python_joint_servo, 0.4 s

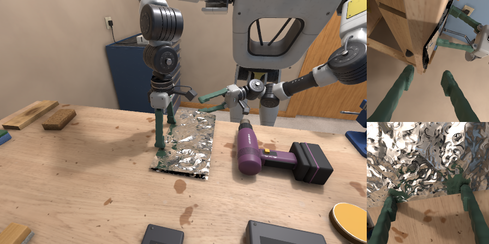R joints 125 40 -124 87 -62 8 -133, 592 -385 13, 0 0 -100, 100 0 0, 122. L joints 83 -12 -139 86 59 -41 -20, 396 -284 20, 52 -84 -14, 26 0 97, 53. Torso joints 475. Camera 1065 -214 391, -81 -19 -56, -22 98 -1
right.servo_j([2.177, 0.704, -2.165, 1.522, -1.083, 0.140, -2.321])
right.gripper.move(0.122)
left.servo_j([1.447, -0.208, -2.418, 1.505, 1.025, -0.709, -0.349])
left.gripper.move(0.053)
torso.move(0.475)

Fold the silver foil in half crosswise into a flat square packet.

right.servo_j([2.178, 0.705, -2.165, 1.523, -1.083, 0.141, -2.321])
left.servo_j([1.392, -0.186, -2.302, 1.430, 0.914, -0.655, -0.343])
left.gripper.move(0.047)
